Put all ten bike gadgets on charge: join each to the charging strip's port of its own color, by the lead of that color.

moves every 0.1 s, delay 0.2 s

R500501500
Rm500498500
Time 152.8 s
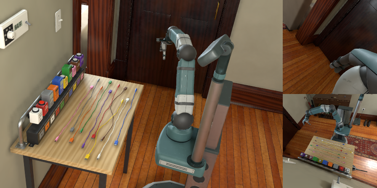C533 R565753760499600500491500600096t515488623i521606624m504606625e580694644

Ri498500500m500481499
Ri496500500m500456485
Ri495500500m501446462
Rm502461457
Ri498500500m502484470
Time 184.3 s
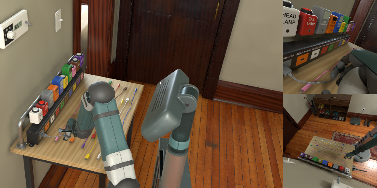C533 R438786578461590518492478597016t517525607i517569608m506544574e487671501

R521502503508479475500
R518503504508479475500
R515504505508478476500
R513505504508478476500
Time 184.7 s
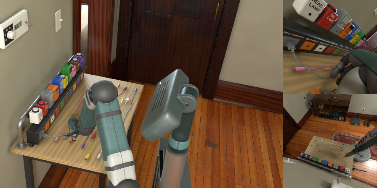C533 R445786577490597524457474587016t517525607i517569608m506544574e489668499

R511506505508477476500
R509507505507477477500
R508507506507479479500
R507506505506482483500
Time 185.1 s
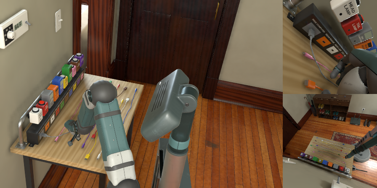C533 R447788579514592537426485565016t517525607i517569608m506544574e489669499

R507505505504487488500
R508503504502492493500
R509502504501496497500
hold
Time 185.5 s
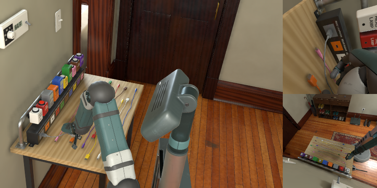C533 R447790580524584549412499547016t517525607i517569608m506544574e487670500

hold
R509500504
R509501504t500501500i500499500
R508504508
R507508513499500501500
R506515520498502502500
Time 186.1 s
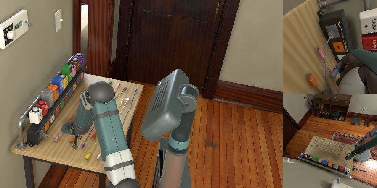C533 R447790580525583550411500545016t517525607i517568608m506544574e487671500

R505520524498502502500
R506523519498501501500
R507523512499500501500
R508518506
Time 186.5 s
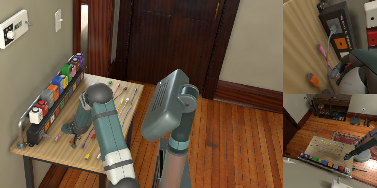C533 R445796586525584547412500547015t517526607i517568608m506544574e485676505

R508513504
R509509503
R509506503
hold
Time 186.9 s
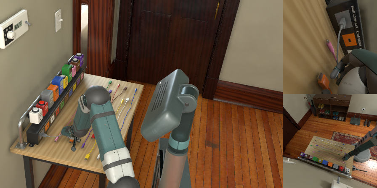C533 R445803588526585547412500548015t517526607i517568608m506544574e483682510

R509502503
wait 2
Rt500504500i500495500
hold
Ri501495500
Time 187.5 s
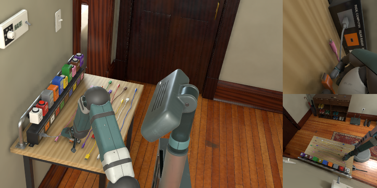C533 R445804588526585547412500548015t517526607i517568608m506544574e482683510

R509502503t500502500
Rt500502500
Rt500502499i500496499
Rt501510495i502488495m500500497
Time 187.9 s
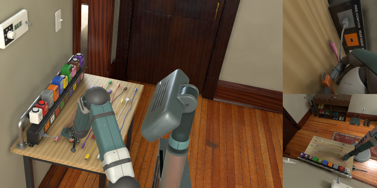C533 R445804588525585547412500548008t517530607i518563608m506544574e482683510

Rt502508496i502490496
Rt501507497m500500497
Rt500505498i501493497m500500497
R509502503498501501500t500503499i501495498m500500497
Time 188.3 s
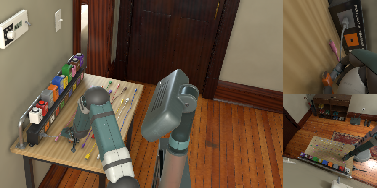C533 R445804588525585547412500548005t518533605i519561607m506544572e482683510

R510501503497502502500t500501500i500496499m500500497
R510501504494506505500i500497499m500500497
R510501504490511508500t499499500i500498499m500500497
R510501504486516511500m500500499
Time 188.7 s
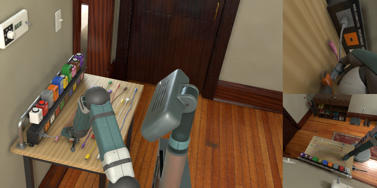C533 R445804588525586544413500550005t518533606i518561608m506544568e483683510

R510501504485520513500m500500501
R510501504485523516500t500499500i500499500m500500503
R510501504486526517500m500500503
R510501504488526518500m500500503
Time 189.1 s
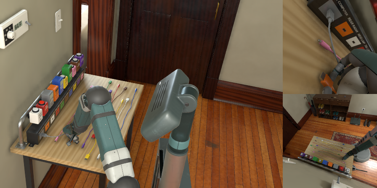C533 R445805587520596520429500570006t517531606i518561607m506544567e484683511

R510501503490526518500t500501500
R510501503492526519500
R510501503493527520500
R510502502495526521500
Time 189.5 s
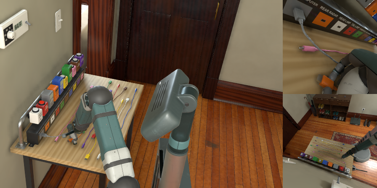C533 R444805586500600500460500592006t517531606i518561608m506543570e485683512

R510502502498526522500
R510502502500524523500m500500501
R510502502501523524500
R510502502503521524500t500499500m500500501
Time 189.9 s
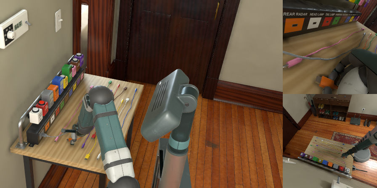C533 R443805586470596500498500600006t517531606i518561608m506543570e486683512

R510503502504517522500m500500501
R509503502504512518500
R509502503504508513500m500500501
R509502503502504508500t500501500
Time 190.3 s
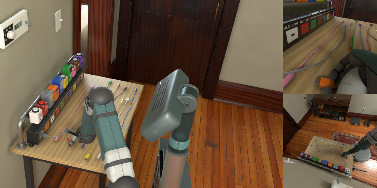C533 R442805586444582515526500597007t517531606i518561608m506543571e486685513

Ri500498499m500500499
hold
hold
Rt500503499i501496499
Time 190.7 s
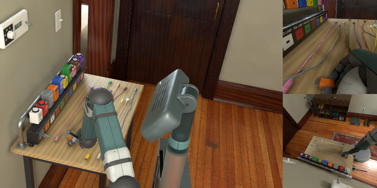C533 R442805586438576520532501595006t517531606i518561607m506543571e485686515

Rt500507497i501493497m500501498
Rt501510495i502490495m500500497
Rm500500497
R509498503t501511495i502489495m500500497
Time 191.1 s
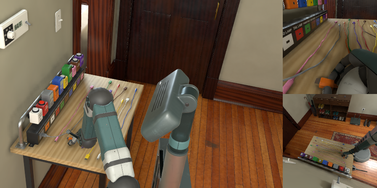C533 R442805586438576520532501595005t518532606i518560607m506543570e485686515

R508491504500499501500m500500497
R506480505500501503500t500507497i501492496m500500497
R502467506500503507500t499504498i501495497
R495468513499505510500m500501498
